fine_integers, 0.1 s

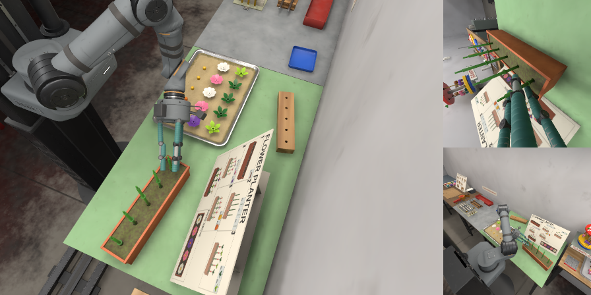R 466 -78 109, 30 -82 -49, -61 22 -76, 35. Base. Camera 715 -353 871, -15 45 -88, 93 37 3
46563,-7798,10917,11133,-23889,15453,3549,0,0,0

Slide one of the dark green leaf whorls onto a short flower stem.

46587,-7780,10902,11137,-23886,15451,3553,0,-16,0
